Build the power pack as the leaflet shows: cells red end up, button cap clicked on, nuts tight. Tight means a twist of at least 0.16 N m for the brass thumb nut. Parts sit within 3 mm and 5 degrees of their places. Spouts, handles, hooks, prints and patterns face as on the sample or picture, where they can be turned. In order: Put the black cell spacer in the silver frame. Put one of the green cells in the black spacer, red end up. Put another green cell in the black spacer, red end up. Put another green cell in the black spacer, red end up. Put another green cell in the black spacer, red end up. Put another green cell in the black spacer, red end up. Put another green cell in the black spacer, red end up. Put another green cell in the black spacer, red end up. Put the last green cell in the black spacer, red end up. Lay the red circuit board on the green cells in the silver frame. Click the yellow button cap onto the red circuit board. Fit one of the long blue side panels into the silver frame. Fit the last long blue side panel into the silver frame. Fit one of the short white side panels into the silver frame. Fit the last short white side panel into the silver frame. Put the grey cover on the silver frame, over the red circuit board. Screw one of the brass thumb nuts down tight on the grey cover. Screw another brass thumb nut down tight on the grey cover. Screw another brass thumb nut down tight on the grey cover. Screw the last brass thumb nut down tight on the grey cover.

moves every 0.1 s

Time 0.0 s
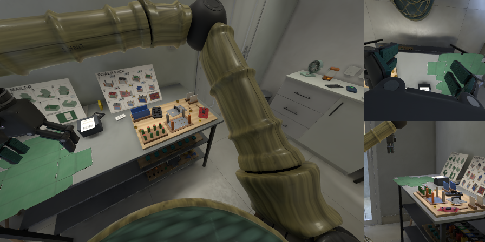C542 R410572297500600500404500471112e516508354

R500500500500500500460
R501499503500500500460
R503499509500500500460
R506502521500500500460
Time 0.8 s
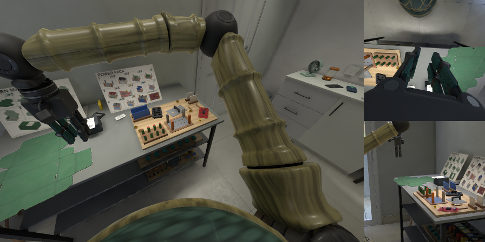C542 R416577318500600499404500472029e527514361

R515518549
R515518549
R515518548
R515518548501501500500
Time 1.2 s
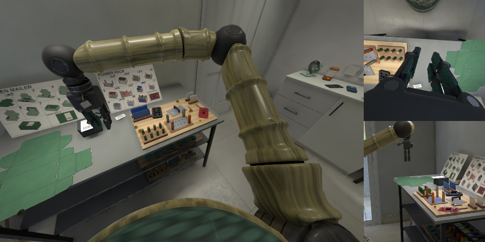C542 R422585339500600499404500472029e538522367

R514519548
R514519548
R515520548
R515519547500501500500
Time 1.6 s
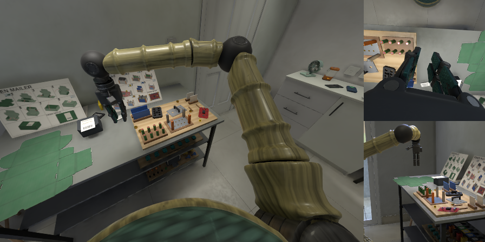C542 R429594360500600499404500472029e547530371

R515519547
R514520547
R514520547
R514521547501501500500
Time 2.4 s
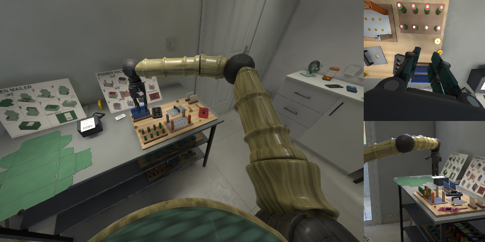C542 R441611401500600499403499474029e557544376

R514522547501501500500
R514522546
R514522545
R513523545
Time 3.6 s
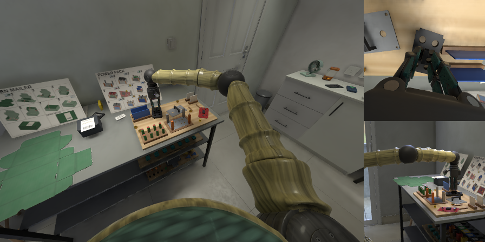C542 R451635436500600499403500475028e555560379

hold
hold
R500500500
R500502500
R499508500
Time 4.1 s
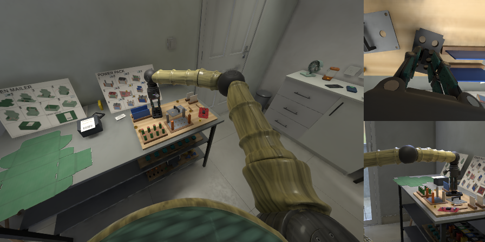C542 R451635437500600500403500475029e555560379

R499515501
R499517501e497512502
R499515500e499510501
R500509499e499505501
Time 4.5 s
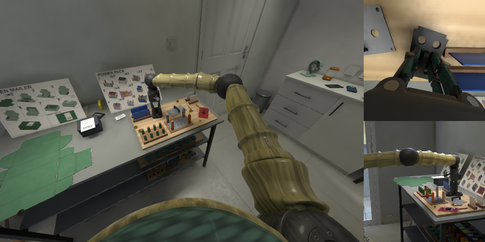C542 R450642437500600499403500475029e554564379

Re501501500
hold
R500499499500500500472
hold
hold
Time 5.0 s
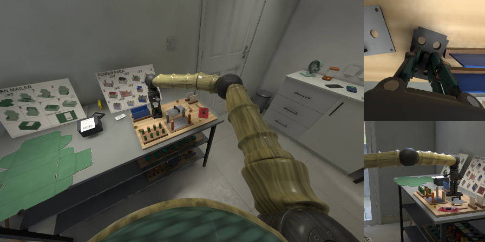C542 R451642437500600499403500475029e554565379

hold
hold
hold
hold
hold
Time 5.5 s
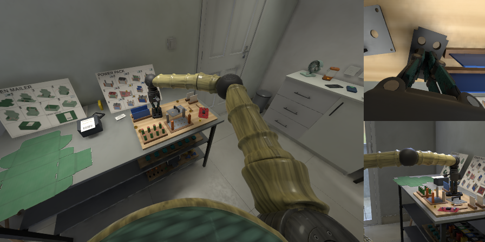C542 R451642437500600499403499475011e554565379

R500488500
R500474500
R505461496501504500500
R510457491500509500500
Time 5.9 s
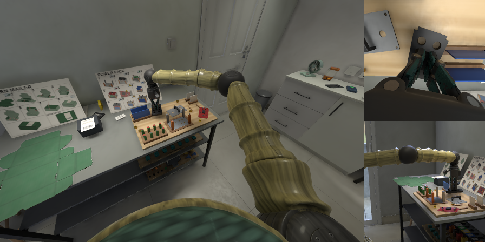C542 R451633436500600500403500478011e556560379

R517461489500514500500
R521470487500518499500
R522479485499520500500
R522483484499520500500
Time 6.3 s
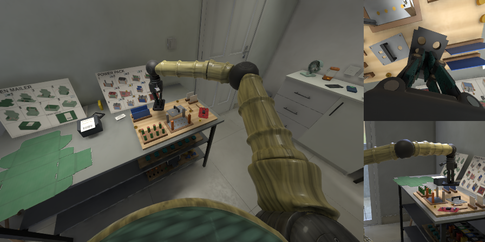C542 R460619431500600500400500502011e566551376

R522487485499519500500
R522489485500519500500
R522491485500520499500
R522492485499520499500e525494493
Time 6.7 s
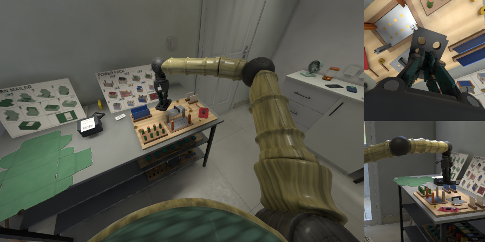C542 R469615424500600501405500531011e578546374

R522494485499519500500e526497493
R523495485500519500500
R522495485500519500500
R521496484499519500500
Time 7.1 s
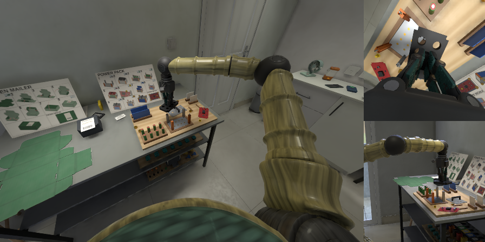C542 R479612418500600500418499557011e589544370

R521499484499519500500
R522500485500519500500
R522502486500519500500
R520504486499518500500
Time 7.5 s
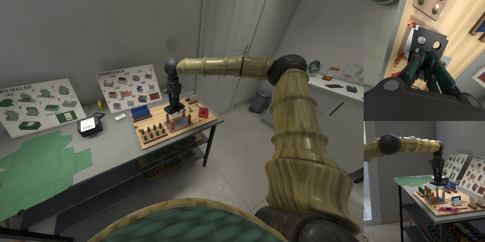C542 R489613412499600500438499578011e599542366

R515506489499514499500
R510508492500510499500
R505508496
R502506499
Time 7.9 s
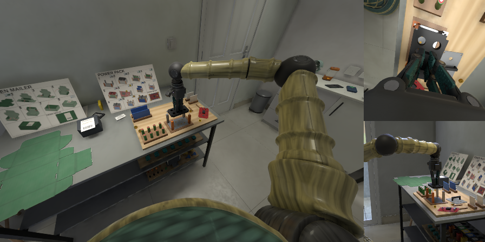C542 R494616408500600500450500587011e604543364

R500503500
R499501500
hold
hold
hold
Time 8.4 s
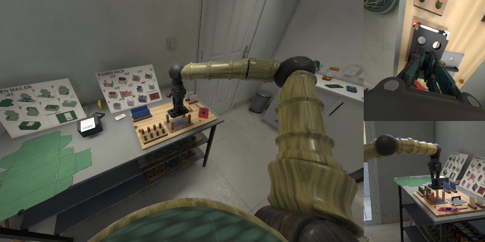C542 R494617408500600500450500587011e604543365

R500501499
R499503498500501501500
R499505498
R499506498
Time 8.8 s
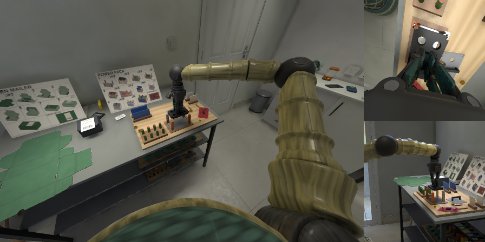C542 R494619408499600500451500587011e605544365

R500506499
R500506499
R500504499
R499503499
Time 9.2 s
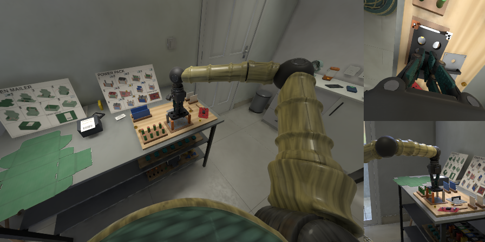C542 R494622407499600500451500587011e605545365

R499501500
R499501500
hold
hold
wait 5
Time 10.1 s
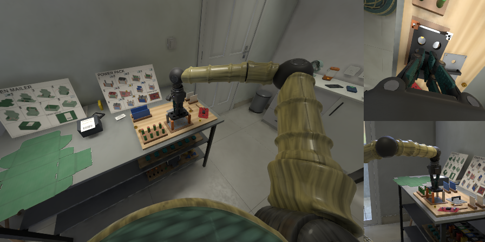C542 R494622407499600499451500587011e604545365

R499506499
R499514499e501509502
R499522500
R500525500
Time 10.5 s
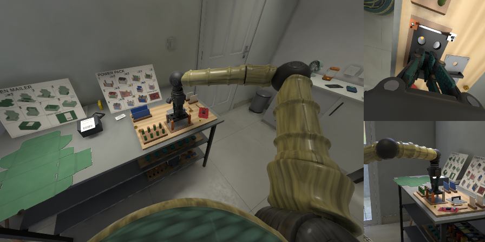C542 R493628407499600499451500587011e604548366

R500527500
R499526500
R500520500
R500513500
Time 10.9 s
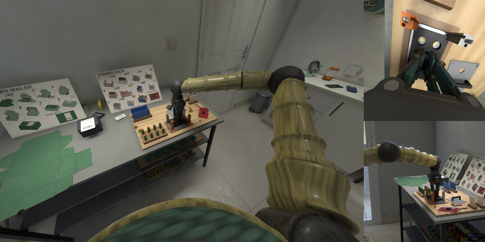C542 R493639407499600499451500587011e603553367

R500505500
hold
hold
R499500499500500500515
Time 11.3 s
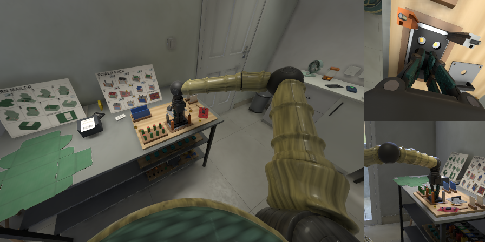C542 R494640407499600499451500587011e603553368

hold
hold
R500499500
hold
hold
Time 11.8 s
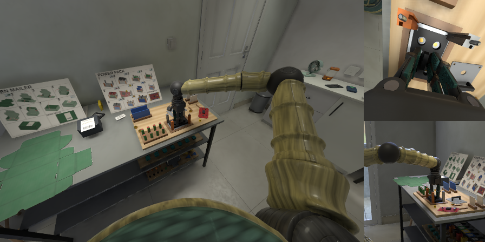C542 R493640407499600499451500587026e603553368

hold
R500495500
R499489499500500500504
R497475498
R492463496e498487498
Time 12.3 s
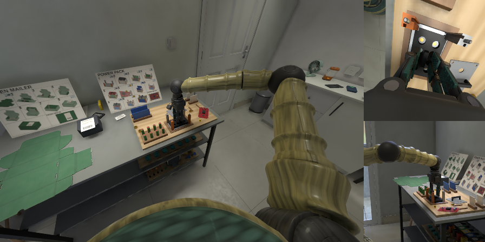C543 R493635407499600499451500587030e603551367

R482457490
R472459484
R462468480
R454479476
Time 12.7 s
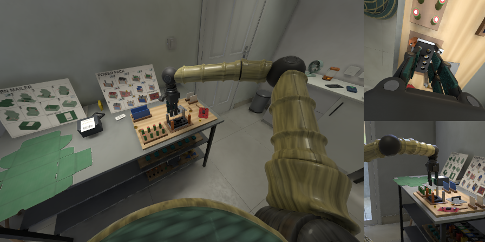C542 R482619401499600500451500587030e596543368

R450490474
R450497473
R450504473e457498510
R451508474e456503510
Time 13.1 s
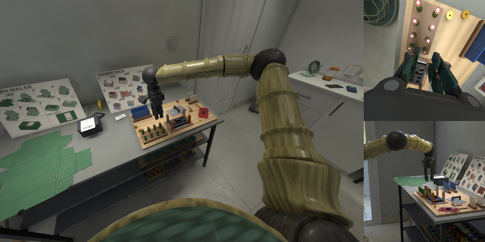C542 R461617390500600499451500587030e578539372

R451513474
R453516475500499500500
R460518478
R469518483
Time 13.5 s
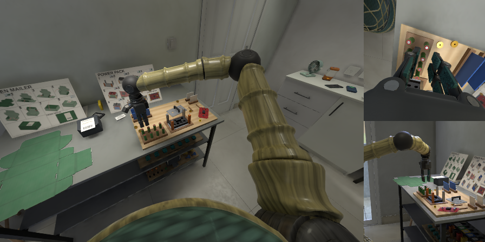C542 R442623379501600499450501587030e559540375

R481515490
R491511495
R497505498
hold
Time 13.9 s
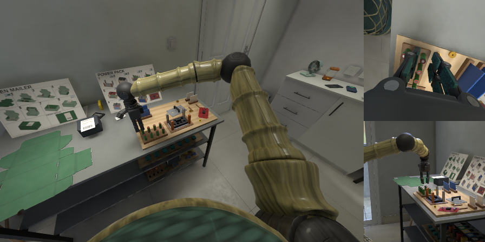C542 R436628376500600499450501587030e553542375

hold
hold
R500507500
R500514500
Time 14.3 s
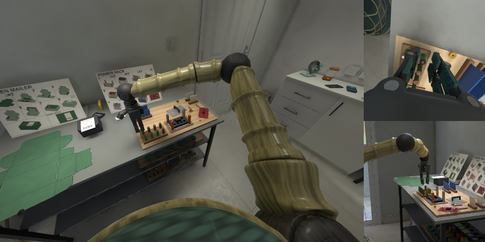C542 R436630376500600499450501587030e553543376

R500517500
R500515500
R500509499
hold
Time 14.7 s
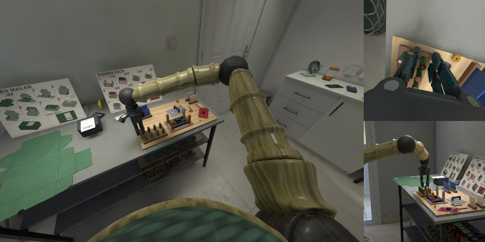C542 R436635376500600499450501587030e552546376

hold
R500499500500500500470
hold
hold
hold
